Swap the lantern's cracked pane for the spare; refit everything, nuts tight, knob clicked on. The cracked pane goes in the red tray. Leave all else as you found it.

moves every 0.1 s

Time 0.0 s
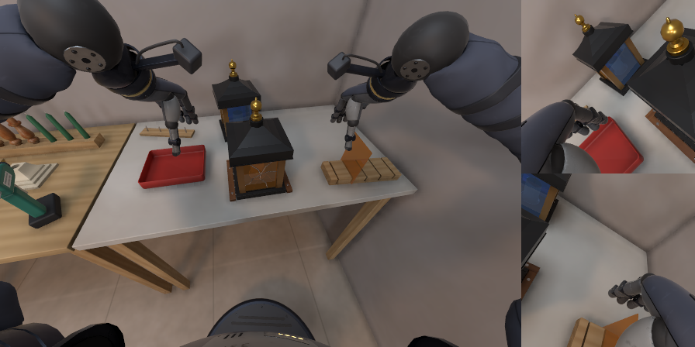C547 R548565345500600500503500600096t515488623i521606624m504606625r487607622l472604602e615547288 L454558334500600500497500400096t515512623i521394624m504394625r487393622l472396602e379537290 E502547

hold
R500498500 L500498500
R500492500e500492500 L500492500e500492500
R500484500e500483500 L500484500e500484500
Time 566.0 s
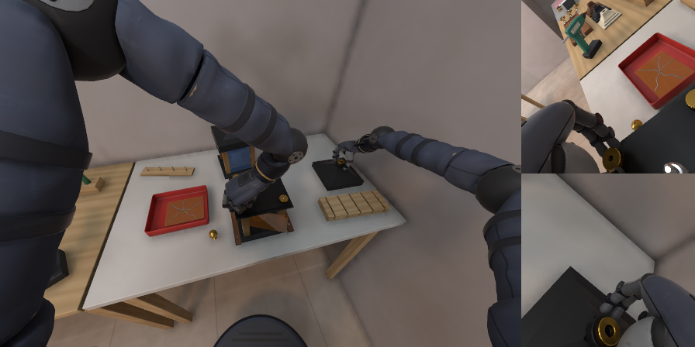C545 R585629396502600501473500596047t515516624i524577626m507578625r490540566l478539560e606560298 L484602321500600501598500519018t515470624i524436625m506437625r490457556l478458551e456503297 E500545

R498471499500501500500t500504500i500495500m500496500 L499481499499501500500t501484496e489495498
R492464493500505500500t500505500m500495500 L498479500500506500500t501483495e484497500
R486463486500511500500t500505500i500495500m500495500e510469490 L496484501500513500500t502485495e481499503
R478464480500517500500t501505499m500498499e508465489 L494491503500523500500t501488496i499506498m500505498e476504507
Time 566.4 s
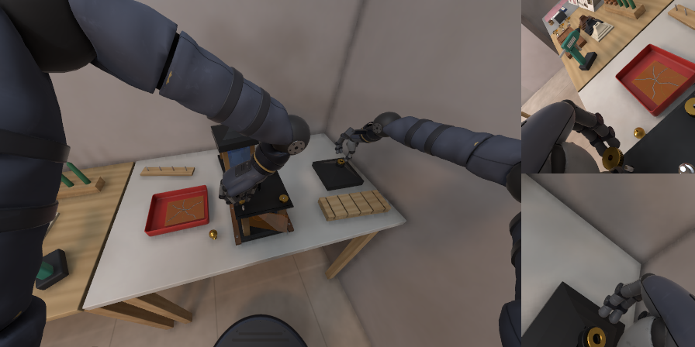C545 R581614392502600501484499599037t515520624i524572626m507573625r490540566l478539560e609551295 L483594322500600500600500506018t515469624i524436625m506436625r490457556l478458551e450502297 E500545

R474465475499521500500t500501500m500498500e505466491 L493497504500530500500t501492498i499504499m500504499e477503505
R470466472499524500500t501509498i500494499m500495499r500500499l501501499 L492501504500534500500t501493498e479498500
R469466471499526500500t500500501i500499500m500499501r501500500l501500500 L491501504500536500500t501491497i499505498m500505498e473502502
R467470469499527500500i500501500r500500501 L491501504500537500500e461513509
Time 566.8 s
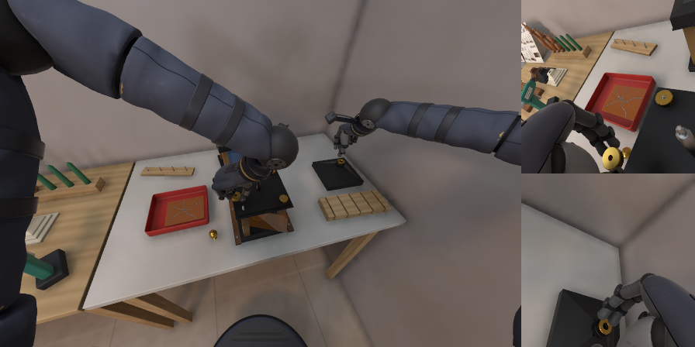C545 R568600381502600500519499598030t515525624i524569625m507570625r490540566l479539560e610537292 L480594324500600500590500456018t515469624i524436625m506436625r490457556l478458551e439502299 E500545

R464475468499529500500t499496501r500500501 L491501505500538500500t501490497e456518509
R461482467499531500500 L490502505501538500500t502485496i498508498m500507497e455518505
R460489464499532500500 L489502505501537500500t503477492i498511497m500510496
R460494462499533500500 L488501504500537500500t503476491i498512496m500511495
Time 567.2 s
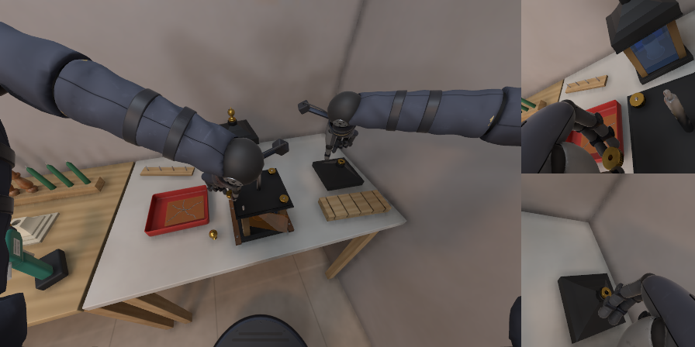C545 R553593366501600501560499580034t515522625i524571625m507571626r490540566l479539560e602529296 L476595326500600500553500415017t515468624i524436625m506436625r490457556l478458551e421509301 E500545

R459498461499534500500 L487500502500537500500t502478492
R457500460499534500500e456492523 L485500501500537500500t502480493i498511496m499510496e447509480
R456501460499534500500e451489521 L482501502500537500500t502481494i498510497e444512475
R456501460498534500500e446481515 L477501500500538500500t502482494i498509497m500508497e440517467
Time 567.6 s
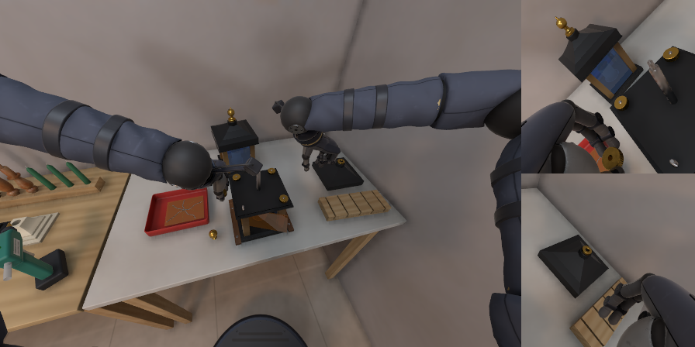C545 R537592352501600501588499547034t515522625i524571625m507571626r490540566l479539560e584524305 L470595326499600500507500400017t515469624i524436625m506437625r490457556l478458551e399513293 E500545

R457501460498534500500e442475508 L473500497500538499500t502483494e436527460
R458503460499534501500e443478504 L470503495500535499500t501485495i499508497m500507497e437540457
R459506461499533501500e452492505 L467507493500532500500i499508498e444548455
R466512468498527500500e457495502 L468515491501527500500t501484495e457547458
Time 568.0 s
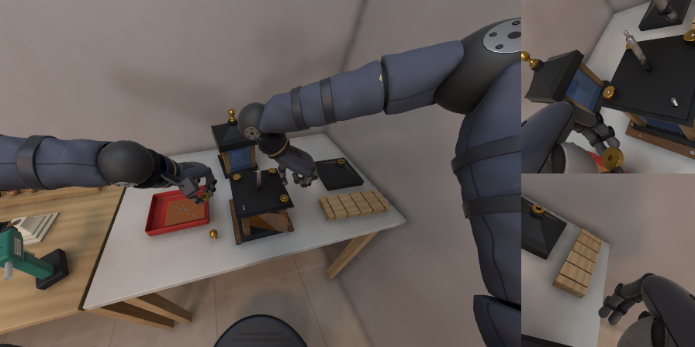C545 R519594334501600501600499495034t515522625i524571625m507571626r490540566l479539560e563516308 L456597324500600500452500412017t515469624i524436625m506437625r490457556l478458551e374528276 E500545

R475516477498520501500e451478490 L471522491501521500500t502482494i498509497m500508497e468543463
R486512487499512501500e461475486 L476532489500514500500e478539470
Re482488492 L478540487500508500500t501483495e484535475
R499501498499501501500 L481545486t501482494e489531478
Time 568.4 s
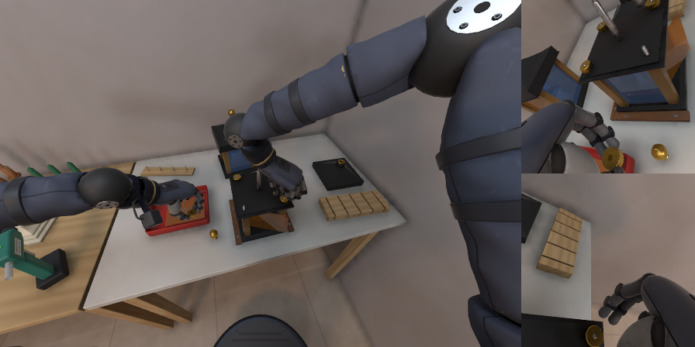C545 R514598329501600501598499481034t515522625i524571625m507571626r490540566l479539560e548509304 L446612319500600501437501422017t515469624i524436625m506437625r490457556l478458551e363545262 E500545

L483548487e491526480
L483550486e494522483
Re500500500 L482549485e496519484
L484543487e498515488
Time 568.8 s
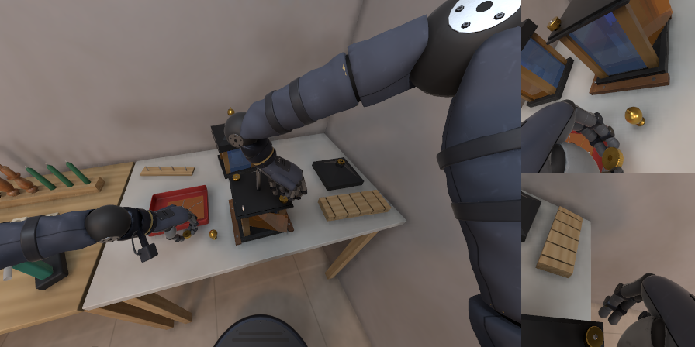C545 R514598329500600500598500480034t515522625i524571625m507571626r490540566l479539560e548509304 L438633313500600500437500422017t515469624i524436625m506436625r490457556l478458551e360555254 E500545

L488534490
L493520494
hold
L500501500
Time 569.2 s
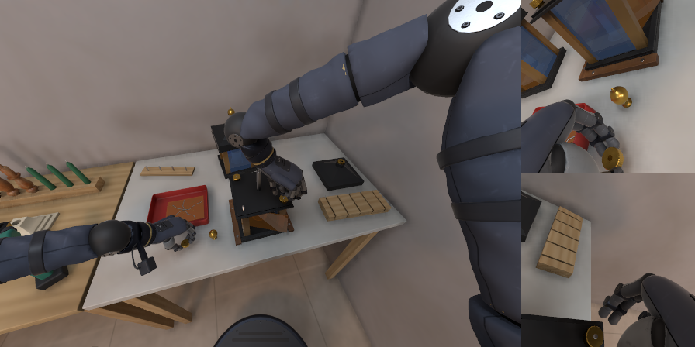C545 R513598329500600500598500480034t515522625i524571625m507571626r490540566l479539560e548509303 L436640311500600500437501422017t515469624i524436625m506436625r490457556l478458551e360558252 E500545

hold
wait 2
R500500500
R500500501
hold
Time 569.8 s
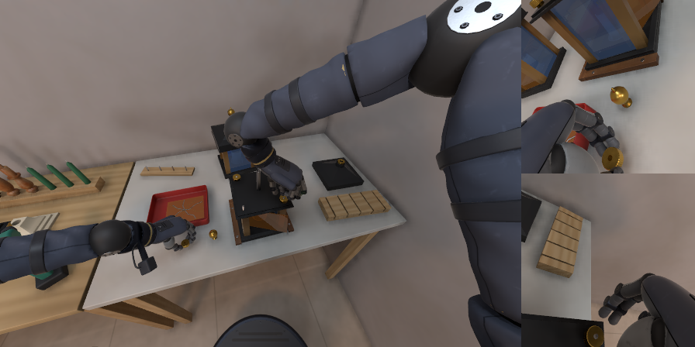C545 R513598329500600500598500480034t515522625i524571625m507571626r490540566l479539560e548509304 L436640311500600500437500422017t515469624i524436625m506436625r490457556l478458551e360558252 E500545

hold
Lt503481494i499510497m500509496
hold
R501503499t500502500i500498500m500498500 L500501500
R501508498e497501501 L500505500
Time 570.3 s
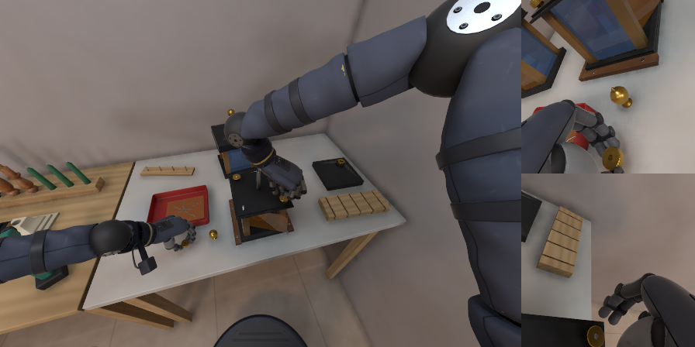C545 R513598329500600500598500480034t515522625i524571625m507571626r490540566l479539560e548509304 L436640311500600501437501422017t516469624i524436625m506437624r490457556l478458551e360558252 E500545

R501513498i500499500e494501500 L500509499501500501500t501482494i498509497m500508497
R500514499e493502500 L500511499502500501500
R500511500e494502501 L500509499
R500505500
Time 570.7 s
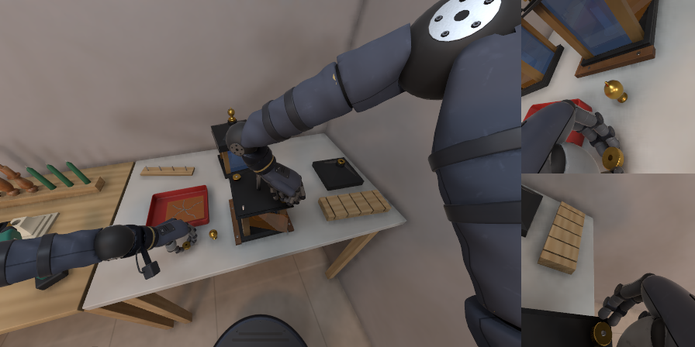C545 R514603329500600500598500481031t515524625i524570625m507570626r490540566l479539560e545510304 L436644311499600502437501422017t515469624i524436625m506437625r490457556l478458551e360559254 E500545

L501501500
Lt502483495
Rt500505500i500495500m500494500 Lt501490497i499505499m500505498
Lt501498500i500501500m500501500
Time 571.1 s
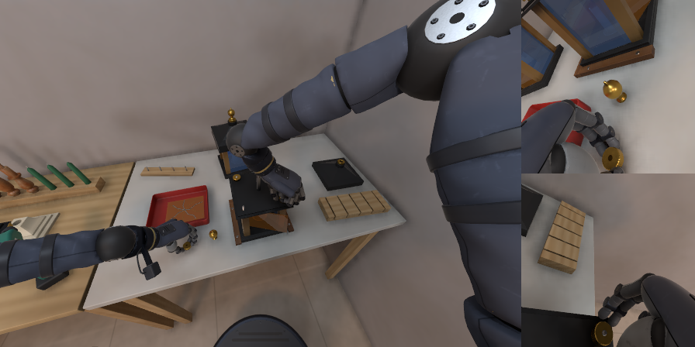C545 R514604329500600500598500480031t515524625i524570625m507569626r490540566l479539560e545510304 L436645311499600502437501422017t515469624i524436625m506436625r490457556l478458551e360559255 E500545

Rt500506500i500495500m500494500 Lt500501500i500499500m500499500
Rt501506499m500497499 Lt500503500i500498500m500498500
Rt503525491i499489496m499489494r500500497l500501498 Lt500504500i500497500m500497500
Rt504537483i498482493m499482491l501500497 Lt500507500i500494500m500495500r500501501l500501501
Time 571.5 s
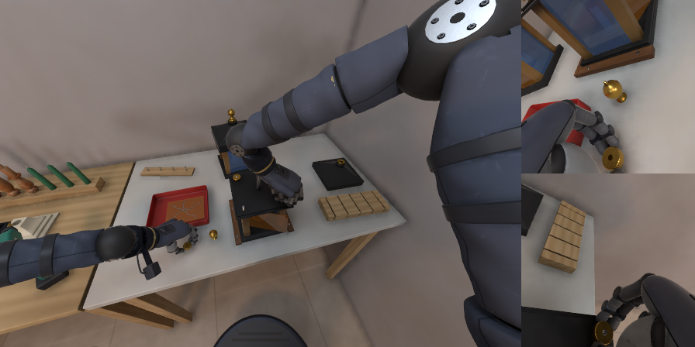C545 R514604329500600500598500481019t515529624i524564625m506563625r490540566l479539559e545510304 L436645311499600502437501422022t515471624i524434625m506434625r490457556l478458551e360559255 E500545

Rt504534485i498484494m499484493r500500497l501500497 Lt500508500m500495500r500503503l501502503
Rt504534485i497484494m499484493r500500497l501500497 Lt500508500i499497500r500502506l501502505
Rt503531487i497485495r500500497 Lt500507500
Rt502528489i497487496m499487495r500500497l500500498 Lt501505501r500500503
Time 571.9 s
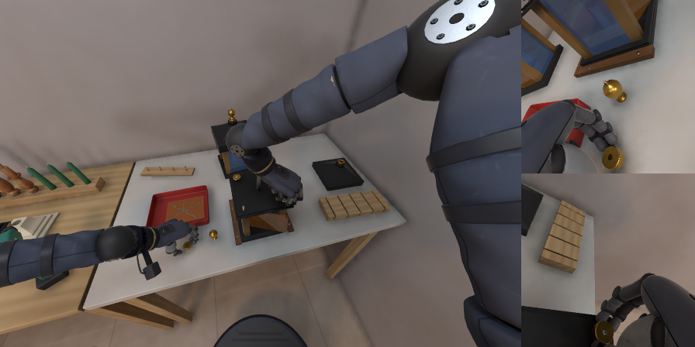C545 R514604329500600500598500480016t516531624i524563625m506561625r490540561l479539555e545511304 L436645311499600502437501422035t515479624i524429625m506429625r490460562l479461556e360559254 E500545

Rt502523492i498490497m500490496r500500497l500500498 Lr500500502l500500502
Rt501518494i498493498m500493497l500500498 Lr500500502
Rt500513496i499495498m500495498r500501497l500501498 Lt500502501r500500502l500500502
Rt500509498i499497499m500497499l500501498 Lr500500502l500500502
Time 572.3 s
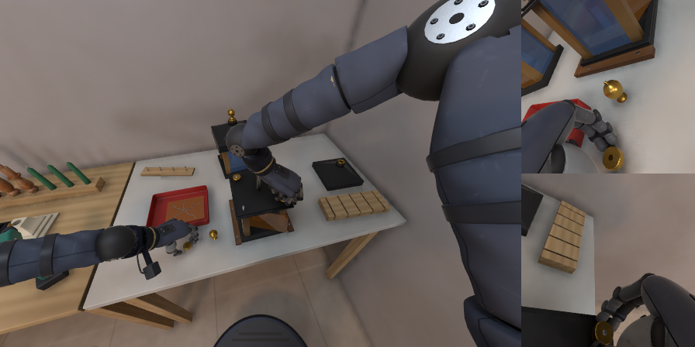C545 R514604329500600500598500480018t515530624i524563625m506562625r490540559l479540553e545511304 L436645311499600502437501422036t515480624i524429625m506429625r490460564l479461558e360559254 E500545

Lt500501500r500500502
Rt500513496i499495499m500495498r499501499l500501499 Lt500501500
Rt501519494i499492498m500492497 Lt501500500l500500501
Rr500502499l500501499
Rt501520493i499491497m500491496
Rt501520494m500491497
Rt501519494m500492497 Lt501499500
R501501500500492500500e506502502
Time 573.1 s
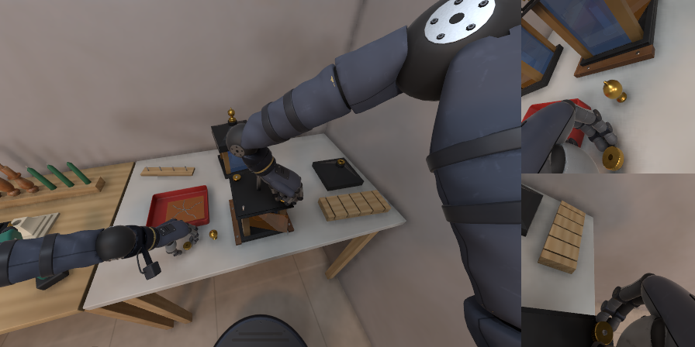C545 R514604329500600500598500480017t515530624i524562625m506562625r490543556l478541551e545511304 L436645311499600502437501422035t515479624i524429625m506429625r490460566l478461560e360559255 E500545

R501501500500472500500e518506505
R501501500500455500500t500517495i498493498m499493497e529510507
R501501500500447500500t497517495e537514508
R500501502500446500500i499491498m500496499e542519508 Lt500499500
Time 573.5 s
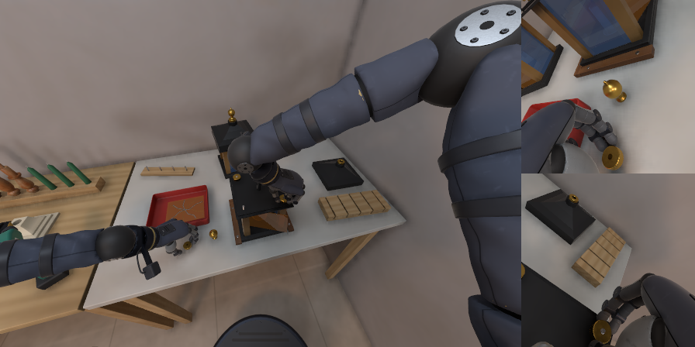C545 R514604328500600500597500525017t518530624i523564625m506559624r490543556l478541551e556514307 L436645311499600502437501422035t515478624i524429625m506429625r490460566l478461560e360559255 E500545

R500501503500446500500t495517495i499490497m501498499e543515503
R500501502500446501500t494516495
R498501502500446501500t496514496i499492498m501500500
R497501502500446501500t496512496i500492498m500501500e545499485
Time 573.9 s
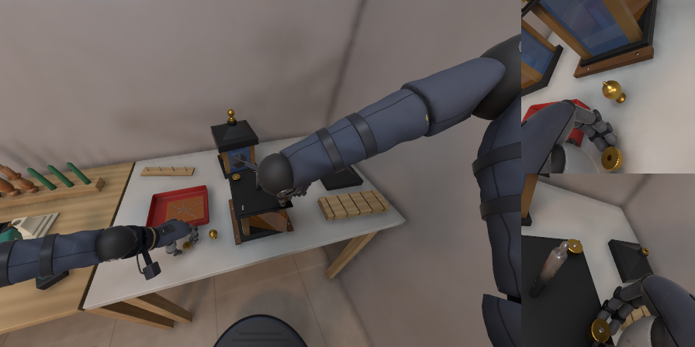C545 R514604329500600499551500586015t515531624i523565625m506557624r490543556l478541551e574518306 L435645311499600502437501422034t515478624i524429625m506429625r490460566l478461560e360559255 E500545

R496501502500446501500t500509497i500493498m500503501 Lt501499500
R496501501500446501500t501508498e550506479
R496501499500445501500t502509498m501500500e546507477
R498501499500449500500t502514496i498490497m500495498e535504479
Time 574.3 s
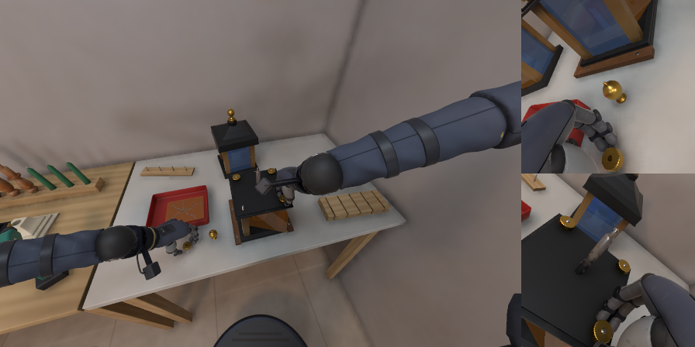C545 R514604329501600500467500594018t514530624i524565625m506561625r490543556l478541551e594519297 L436645311499600502437501422034t515478624i524429625m506429625r490460566l478461560e360559254 E500545

R498501498500458501500t501519494i498487496m500493497
R498501498499465501500t499520493m500491496
R498501498499468501500t500520493i499486496m500492497
R497500497500471501500t500519494i499488497m500495498e503499497
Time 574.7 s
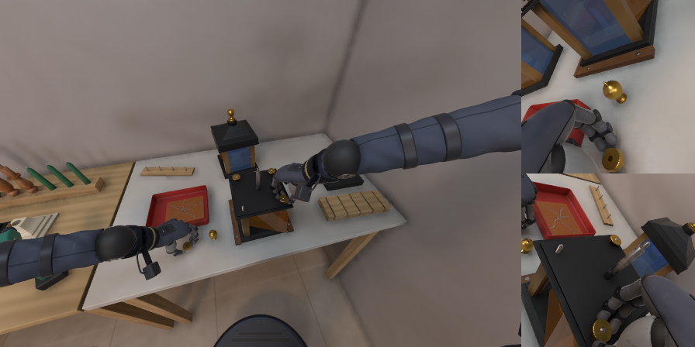C545 R514604329501600500423501564016t515531624i523565625m506559624r490543556l478541551e600518291 L435645311499600502437501422035t516478624i524429625m506429625r490460566l478461560e360559254 E500545

R497500497500473500500e510517502 Lt499498500
R497500497499474500500t500516495i499489497m500497499e517535505
R498501497499474501500t500514496i499491497m501498499e516545507
R498500496499469501500t500511497i499492498m501499500e513552509
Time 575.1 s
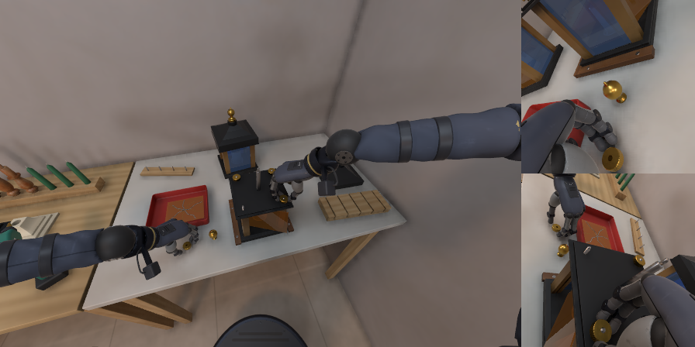C545 R514604329500600501405500531016t514531624i524565625m506560625r490543556l478541551e605529293 L436645311499600502437501422034t516478625i524429625m506429625r490460566l478461560e360559254 E500545

R498500496499462500500t500508498i499493498m501500500e506555512
R499501497499457500500t501507498i499494498e492544517
R499501497499452500500t503506498
R499501497499448500500t503505499i499495499l500500501 Lt499499500
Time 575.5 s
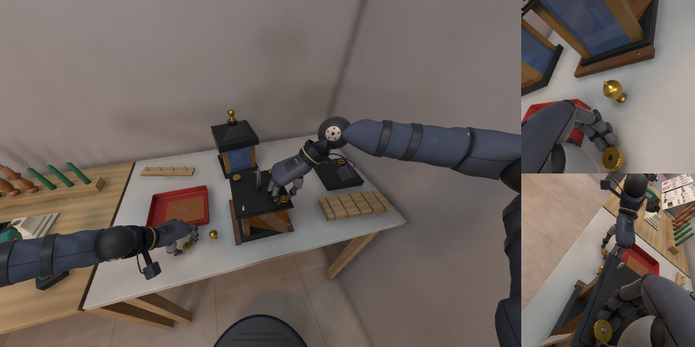C545 R514604329500600501402500481017t512531624i524565625m506562625r490543556l478541551e604547299 L436645311499600502437501422033t516477624i524429625m506429625r490460566l478461560e360559254 E500545

R500500497499446500500t504508498i499492498m500497499e463512526
R501500497499446499500t504515496i498489497m500494498r499500501 Lt498500500
R501501498499446499500t505519494i498487496m499492497r499500500e456504523
R502501498499446499500i498488496e456494519
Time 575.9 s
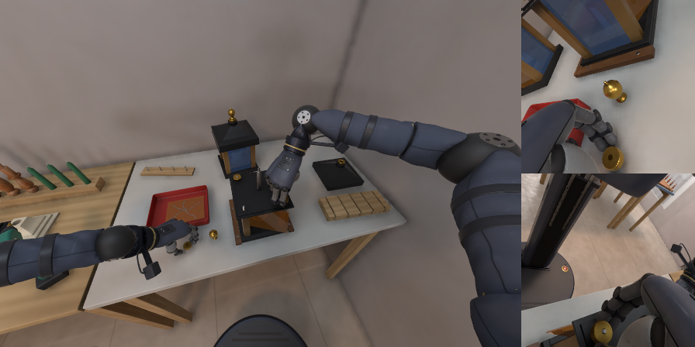C545 R514604329499600501452500412016t512531624i523564625m506560625r490542557l478541552e588551310 L436645311499600502437501422033t516477624i524429625m506429625r490460566l478461560e361559254 E500545

R502500498499447499500t506517495i499489497m500494498l501500499
R502500499500447499500t506516495i499490497m500495498r500501499e460491512
R502500499500446499500t506515496m500496498e460475508
R503500500500451499500t504510498i499494499m500498499e467472504 Lt498501500
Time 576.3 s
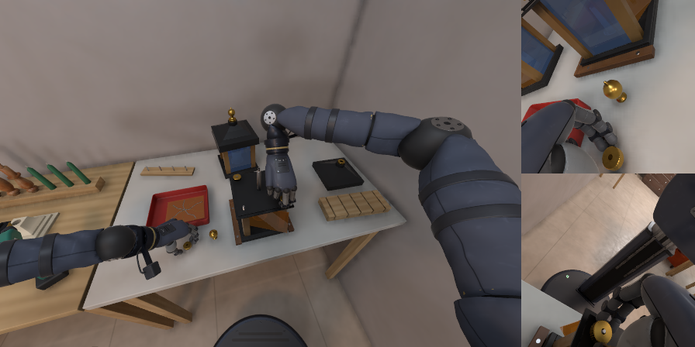C545 R513604329499600500527501404016t513530624i524563625m506560625r490543556l478541551e571545315 L436645311499600502437501422033t515477624i524429625m506429625r490460566l478461560e360559254 E500545

R503500501500470498500t500503500i500498500m500499500r500499500
Rt499499500i500501500m500501500
Rt499498500i500502500m500502500l500500501 Lt498502500
R502500501500500500500t500497500i500503500m500504500
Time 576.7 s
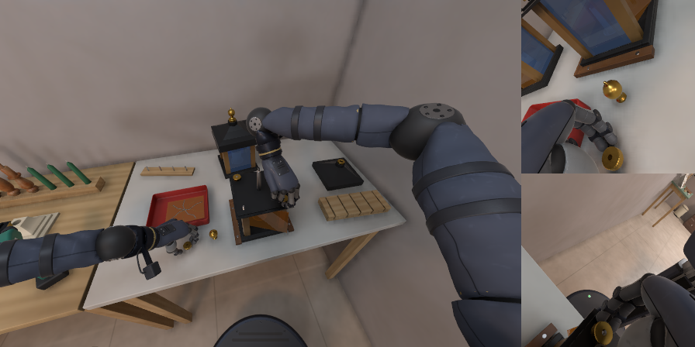C545 R514604329500600500551500414020t511528624i524565625m506562625r490542556l478541551e566542316 L436645311499600502437501422033t514477624i524429625m506429625r490460566l478461560e360559255 E500545

Rt501496500i500505500m500505500r500500501 Lt499502500
Rt503495500i500506500m500508500r500500503l501499504
Ri500506500r500499503l500499503
Rt502498500i500502500m501503500r500498507
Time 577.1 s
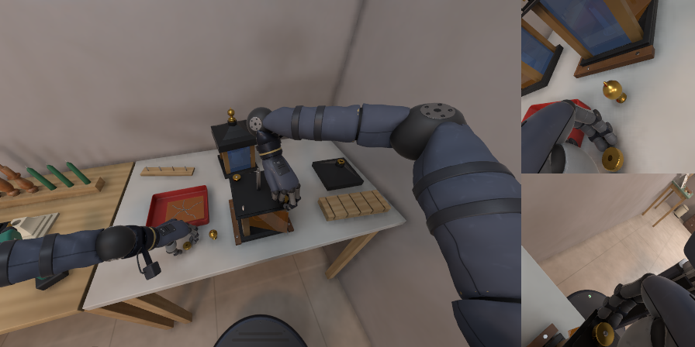C545 R514604329500600500551500414032t513523624i524571626m506570625r490542559l478541554e566542315 L436645311499600502437501422034t514478624i524429625m506429625r490460566l478461560e360559254 E500545

Rt501501500i500499500r500499505l501498503
R500500500500505500500t501501500r500499504l501498503 Lt500501501
R500500500500524500500r500500502l501499503e511500498
R500500500500543500500r500500502
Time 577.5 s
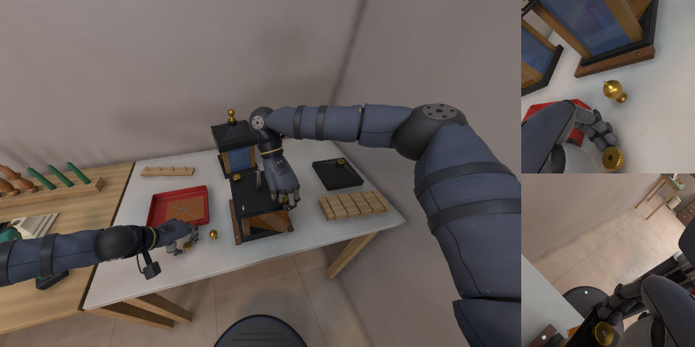C545 R514604329500600500539500408031t514524624i524570626m507570625r490540564l479539557e568542315 L436645311499600502437501422033t515477625i524429625m506429625r490460566l478461560e360559254 E500545

R501500501500551500500l500500502e532503493
R501500500499553501500
R500500500500553501500l500500501e541499486
R500500500500554500500m499497499 Lt500502500
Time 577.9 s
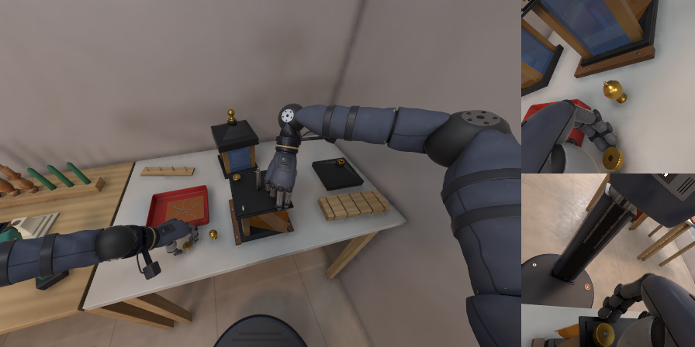C545 R514604328500600500465500406034t515524624i524570626m508575627r490540566l479539559e582542311 L436645311499600502437501422034t514478625i524429625m506429625r490460566l478461560e360559255 E500545

R499500502500554500500m498494498e542493479
R498499504500554501500m497490498
R497500506501555501500m497487497e536484474
R497501508502555501500m495486497e530477473 Lt500499499
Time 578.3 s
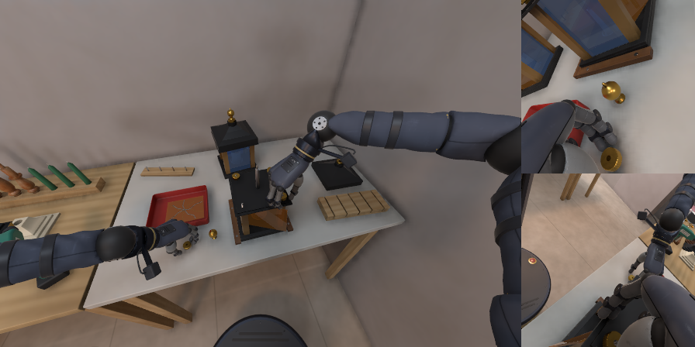C544 R514604327501600498410500456035t515524624i524570626m511577626r490540566l479539559e598538303 L435645312499600503437501422035t515479625i524429625m506429625r490460566l478461560e359559256 E500545

R497503512503551501500m493485497e519470476
R498504514503547500500m492485497
R501507517502539500500m492487498
R504509518501528500500m492488498
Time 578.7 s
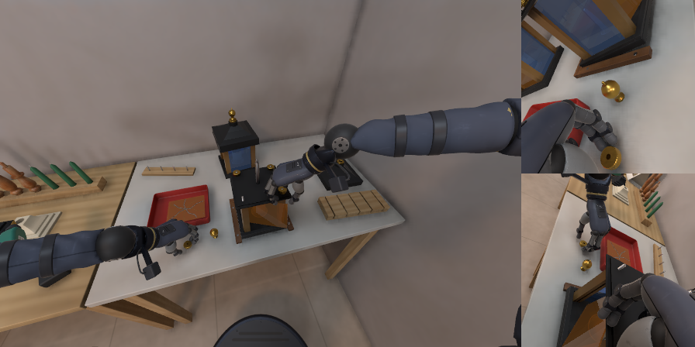C544 R513602327499600499402500518027t515523624i524569625m508562621r490540566l479539559e604525296 L436645312499600503437502422034t515478624i524429625m506429625r490460566l478461560e361559257 E500545

R504509517501521499500m495499502
R504507515501517498500m497509506e475464497
R504507514500516499500m497515509e469461496
R504507514500517499500m497519510e467465496
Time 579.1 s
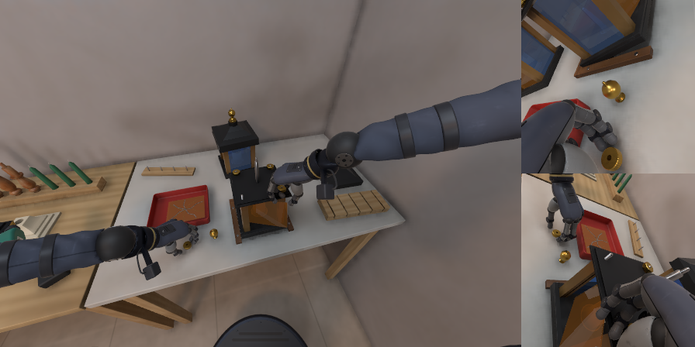C544 R513603327499600500409499541020t515524624i526566625m504552617r490540566l479539559e596511292 L436645312499600503437502422034t515478624i524429625m506429625r490460566l478461560e360559257 E500545

R505507514500517498500i498505501m497523511e473474497
R505509513499518498500i498507501m498526511e488491501
R505510513498522499500i497509502m498529511e510517507
R505509516499527499500i497511502m499532510e524535512
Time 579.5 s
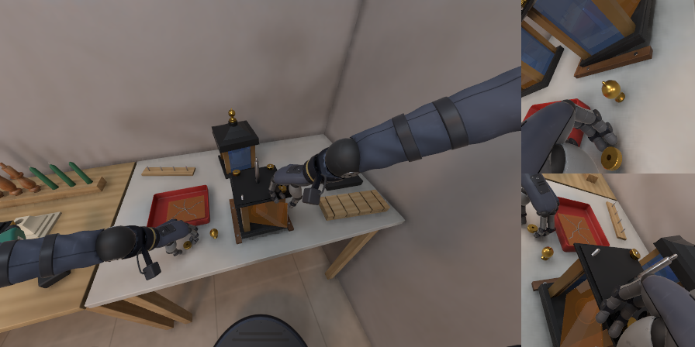C544 R513602327499600500421499561020t515524624i525562624m504555620r490540566l479539559e592506291 L436645312499600503437502422034t515478624i524429625m506429625r490460566l478461560e361559257 E500545

R505509517499530499500i497514502m499534509e517535515
R505509518500533498500i497516502m499536508e501522516
R505511518499543498500i498519503m500537508e482511520
R504511518499552499500i499522504m500539507e465503524
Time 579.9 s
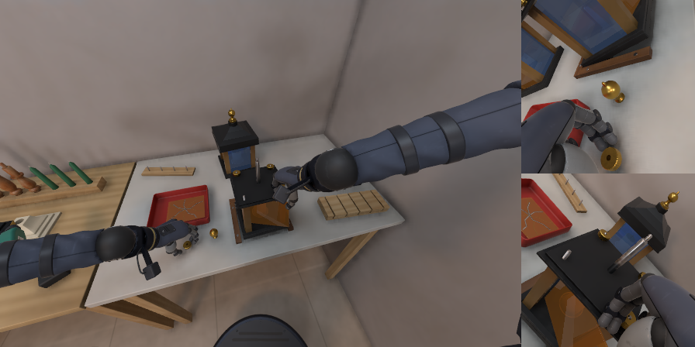C544 R513601327500600501457499590020t515524624i520559622m507559622r490540566l479539559e594514297 L436645312499600503437502422034t515478624i524429625m506429625r490460566l478461560e360559257 E500545

R505512518499556499500i501524504m499541506e453499526
R507513518499557499500i502527505m499541505e449500525
R508513518498557500500i503529505m497542505e449503521
R506514518498557500500i504532505m496541504e454510520
